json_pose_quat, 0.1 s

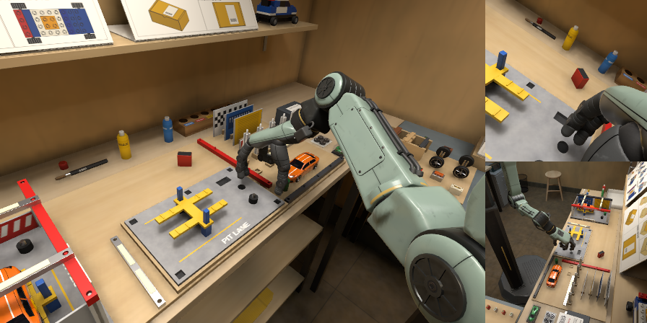R 238 -360 885, 4 15 -99, 76 -65 -7, 85, tips 19 6 149, 30 110 150, 8 111 150, -13 48 80. Base. Camera 326 148 1292, -6 -82 -57, -100 2 8
{"arm": {"position": [0.238, -0.360, 0.885], "rotation": [0.059, -0.906, -0.416, -0.047], "gripper": 0.085, "thumb": [0.019, 0.006, 0.149], "index": [0.030, 0.110, 0.150], "middle": [0.008, 0.111, 0.150], "ring": [-0.013, 0.048, 0.080]}, "base": [0.000, 0.000, 0.000]}

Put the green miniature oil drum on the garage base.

{"arm": {"position": [0.227, -0.368, 0.885], "rotation": [0.050, -0.894, -0.444, -0.039], "gripper": 0.067, "thumb": [0.019, 0.017, 0.149], "index": [0.030, 0.100, 0.150], "middle": [0.008, 0.100, 0.150]}}
